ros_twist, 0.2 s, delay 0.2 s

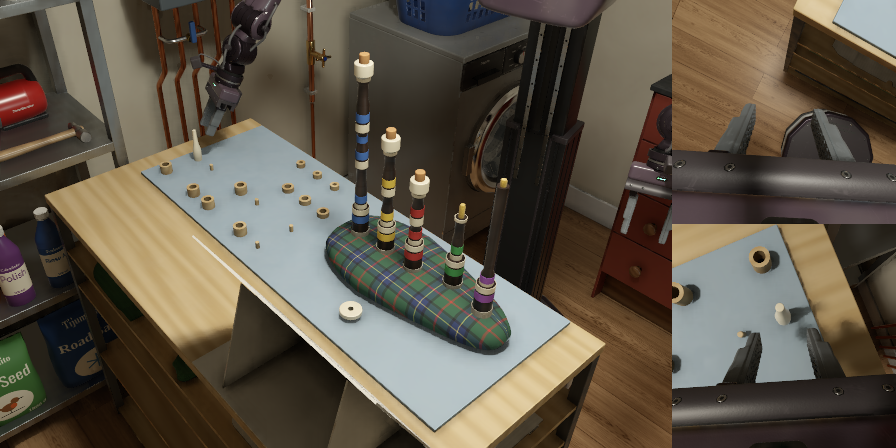R 418 -662 97, 42 -23 -88, -49 -87 0, 45. L 261 350 142, 34 6 -94, 18 -98 0, 56. Base. Camera 1388 502 903, -63 -49 -60, -61 79 0

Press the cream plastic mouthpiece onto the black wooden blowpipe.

right_twist: {linear: {x: 0.033, y: -0.014, z: -0.050}, angular: {x: 0.00, y: 0.00, z: 0.00}}
right_gripper: {position: 0.045}
left_twist: {linear: {x: -0.002, y: 0.001, z: 0.000}, angular: {x: 0.00, y: 0.00, z: 0.00}}
left_gripper: {position: 0.056}
cmd_vel: {linear: {x: 0.000, y: 0.000}, angular: {z: 0.00}}
